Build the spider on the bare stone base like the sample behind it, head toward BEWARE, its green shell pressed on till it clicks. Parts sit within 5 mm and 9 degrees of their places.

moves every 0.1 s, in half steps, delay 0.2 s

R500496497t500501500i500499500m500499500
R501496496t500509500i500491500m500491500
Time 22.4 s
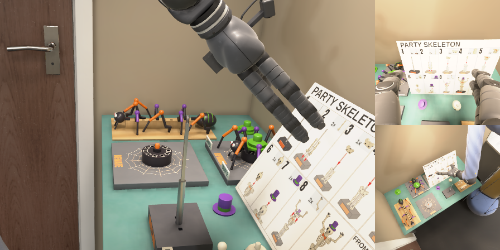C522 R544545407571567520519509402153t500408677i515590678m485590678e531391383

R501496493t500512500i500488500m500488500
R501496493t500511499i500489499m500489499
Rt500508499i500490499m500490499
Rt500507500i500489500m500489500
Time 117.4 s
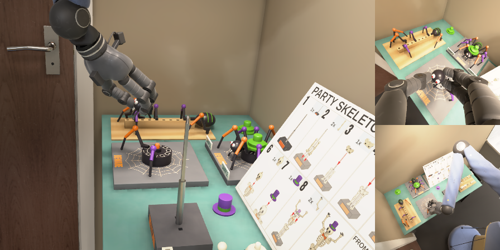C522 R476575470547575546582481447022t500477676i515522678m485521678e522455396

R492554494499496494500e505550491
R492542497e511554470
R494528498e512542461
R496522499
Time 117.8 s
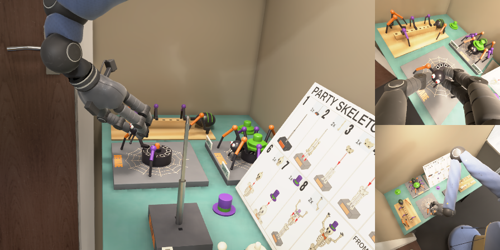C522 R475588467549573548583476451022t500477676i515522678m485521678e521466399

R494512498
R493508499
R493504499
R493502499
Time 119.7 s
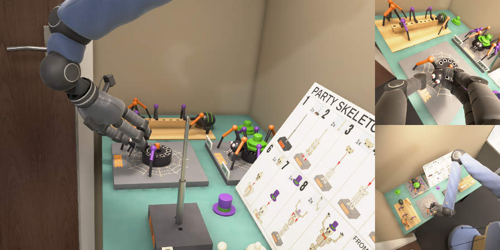C522 R474596467549573548583476451022t500477676i515522678m485521678e522474395

R494498501
R493502502
R494502501
R496502499
R494502498
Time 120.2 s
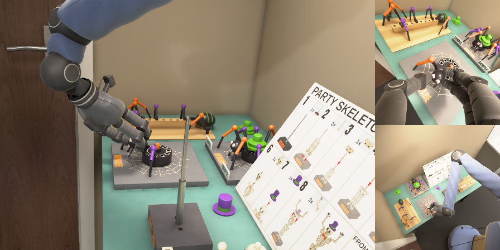C522 R474596467549573548583476451022t500477676i515522678m485521678e522475396

R493502499
R494496501
hold
hold
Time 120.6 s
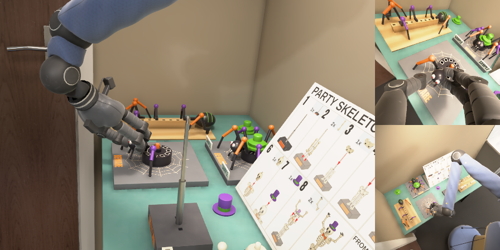C522 R474597467550572548583475451022t500477676i515522678m485520678e522475395

hold
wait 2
R493496499t500507498i500494498m500495498
Rt500505498m500496498
hold
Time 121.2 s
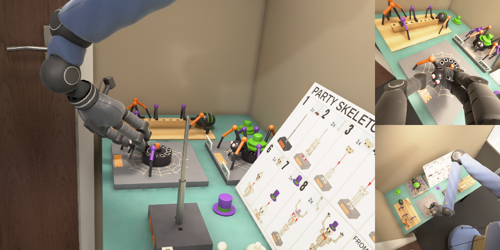C522 R474597467550573548583476451022t500477676i515522678m485520678e522475395

Ri500495499
Rt500506498m500496499
hold
hold
hold
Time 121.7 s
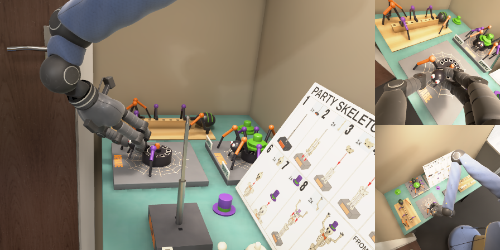C522 R474597467550573548583476451023t500476676i515522678m485520677e522475395

hold
R496498499
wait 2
R494496498t500508498i500494498
Rt500506499i500495499
hold
Rt500506498
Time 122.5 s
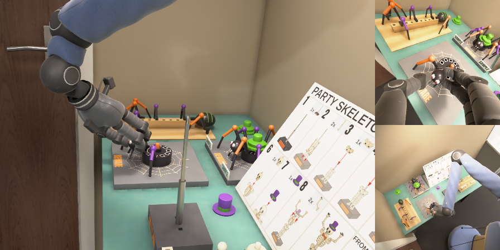C522 R474597467550573548583476451023t500476676i515522678m485520678e522475395

hold
hold
R496498499
hold
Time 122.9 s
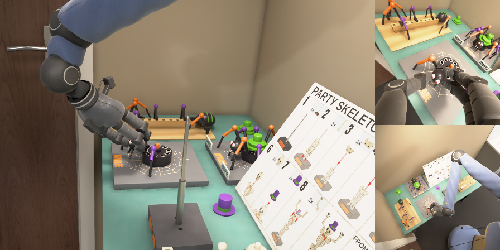C522 R474597467550573548583476451023t500476677i515522678m485520678e522475395

R495496496
Rt500507498i500493498
R496496499t500506498i500494498
hold
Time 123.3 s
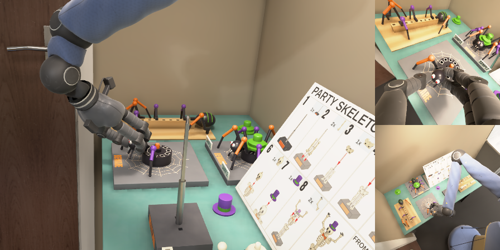C522 R474597466550573548583476451023t500476676i515522679m485520678e522475394

hold
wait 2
R493498499
R493500499
R494502501
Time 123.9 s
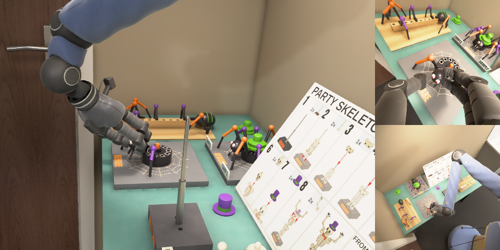C522 R474597466549573548583476451023t500476676i515522678m485520678e522475394

R496504499
R494504498
R493504499
R494504501
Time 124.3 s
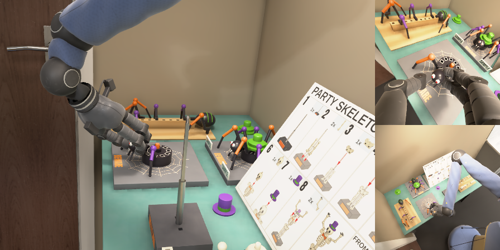C522 R474599466550573548583475451023t500476676i515522678m485520678e522476394

R496502499
R494500498
hold
hold
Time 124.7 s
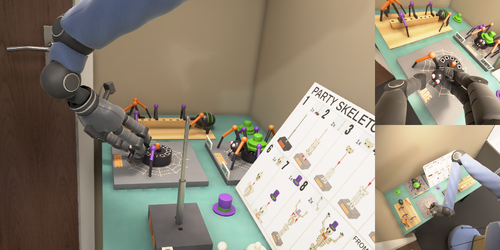C522 R474600466550573548583475451023t500476677i515522678m485520678e522477394

Rt500507498i500494498
Ri500493498m500495499
Rt500508497i500492497m500494498
hold
R494498501
hold
R494496501
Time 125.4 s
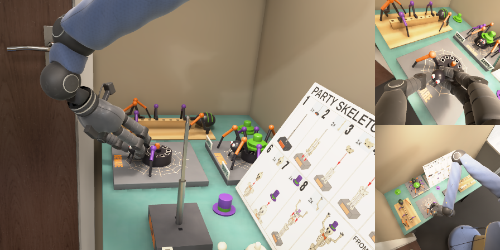C522 R474600466550573548583476451022t500476676i515522678m485520678e522477393

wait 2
Rt500504499i500496499m500497499
Rt500501500i500500501m500500501
Rt500499500i500502500m500502500
Rt500497500i500503500m500503500
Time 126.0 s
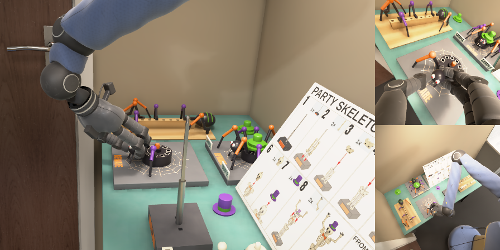C522 R474600467550573548583476451023t500476676i515522678m485520678e522477394

Rt500496499i500504499m500504499
R494496501t500495500i500505500m500507500
R494496501i500504500
hold
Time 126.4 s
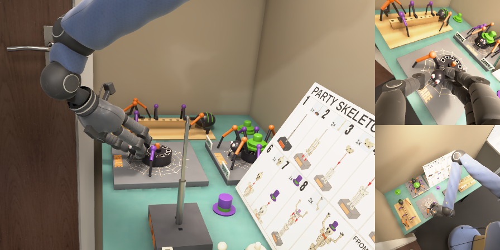C522 R474601467549573548583476451030t500473676i515526678m485524677e522477394

hold
hold
R494492498
R491488495
R485480490
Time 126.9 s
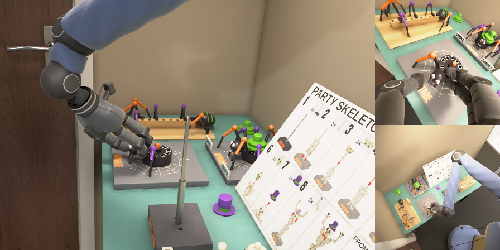C522 R474600467549573548583476451037t500470677i515529678m485529678e522477394

R480470487
R478466486e487488533
R481468485e481466554
R486476489e480456555
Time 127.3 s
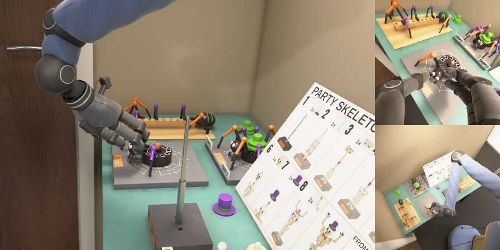C522 R472596464549573548584476451037t500470677i515529678m485529678e522477396

R489484494e482464542
R492490497e489478524
R495494496e496490505
Re501498493
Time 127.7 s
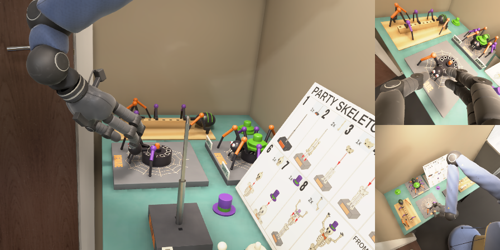C522 R469592462549573548584476451037t500470677i515529678m485529678e518469407

hold
hold
hold
R490488497t500504500i500496500m500496500e496488505
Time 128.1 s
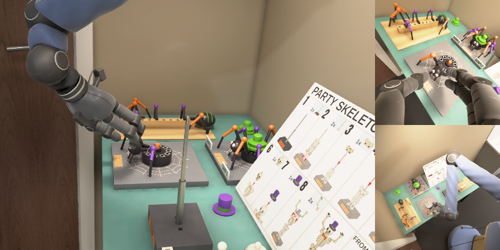C522 R470592462549573548583476451037t500470677i515529678m485529678e517468409

R488478493t500505500i500495500e490470523
R482466494t500505500i500495500m500496500e482454539
R480456500500502503500t500504500i500495500m500496500e486452525
R484456518501508508500i500498500m500499500e510460480
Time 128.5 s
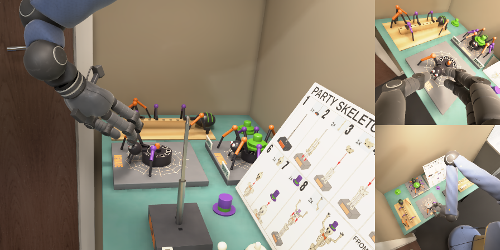C522 R469589461549573548584476451030t500474677i515525678m485526678e515464414

R488466531503512515500t500505498i500496499m500496499e531474441
R494472546507514521500t500501500i500499500m500499500
R495486552506516528500t500503499i500497499m500497499
R498486557507518531500t500499500i500499500m500501500
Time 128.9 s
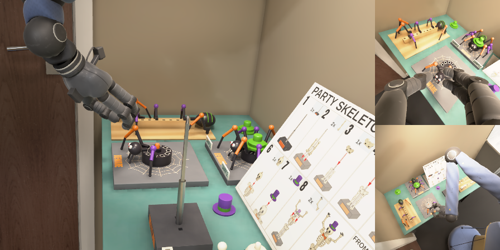C522 R466581466546575546582484445022t500478676i515522678m485522677e515455414

R499488560507520531500t500499501i500501501m500500501
R499492563505520529500i500501501m500500501
R500492561505520529500
R503492558505520529500e517508462
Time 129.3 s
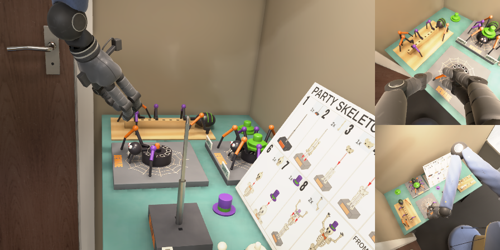C522 R467579479536582544574504432022t500477676i515521678m485522678e521454400

R504494556505520529500e513508470
R503494558503522528500
R503494558502522527500
R502494560502522527500
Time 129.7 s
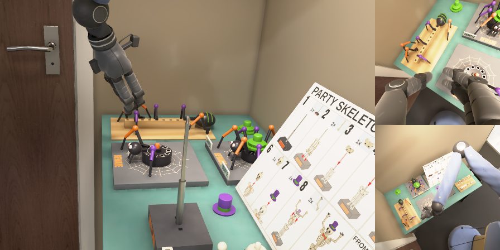C522 R468578492525588541559520422022t500477677i515521678m485522678e523455395

R503498558501522528500
R503502555499522527500
R502506552499522524500
R502514550500518520500
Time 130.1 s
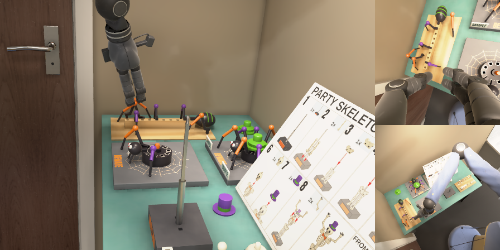C522 R469578505513592538539530413022t500477677i515521678m485522678e523458396

R501522544499516517500
R501528531499510512500e493526515
R498528522501504506500e497520510
R497526513502502501500
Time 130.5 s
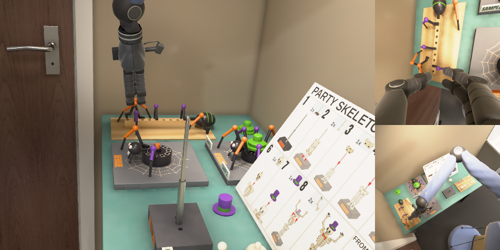C522 R469583516504594535521533408022t500477677i515521678m485522678e521463400

R498520506
R498512503
R497510500
R499506502
